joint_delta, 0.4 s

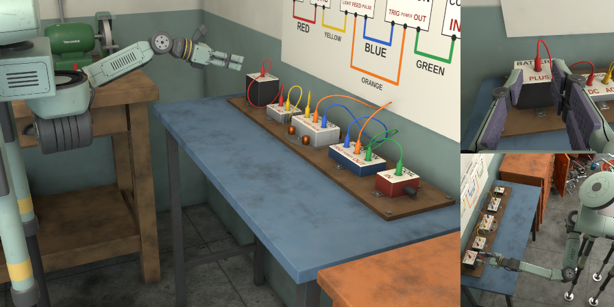R joints -99 81 71 96 81 38 16, 772 413 160, 96 -7 -29, -7 -100 0, 36. Torso joints 589. Base. Camera 235 -1085 542, 30 86 -41, 94 -33 -1

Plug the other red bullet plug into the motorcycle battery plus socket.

R450592455505427641476536
